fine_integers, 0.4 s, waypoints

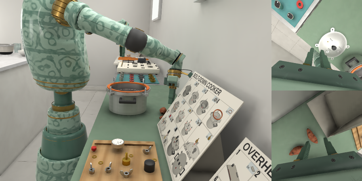R 514 -319 102, -15 -23 -96, -54 -79 27, 47. L 411 331 252, 0 0 -100, 26 -97 0, 22. Base. Camera 63 -1207 422, 28 92 -27, 96 -28 4
51373,-31854,10235,27474,-8514,-1123,4674,41081,33147,25163,-31126,-4074,13,2158,0,0,0

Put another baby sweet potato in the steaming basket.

50364,-31205,7385,31059,-4197,40,5974,41071,33137,25171,-31126,-4074,11,2158,-1,-17,5
